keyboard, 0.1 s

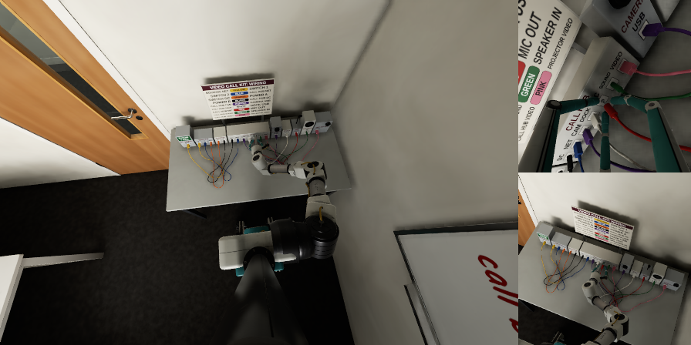R -32 1155 711, -10 50 86, 6 87 -49, 25, tips 0 -18 199, 17 11 200, -16 11 199. Base. Camera 1203, 0 93 36, 100 0 0

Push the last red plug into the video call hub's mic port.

> f1 s3 i1 z3 middle 0 -1 0
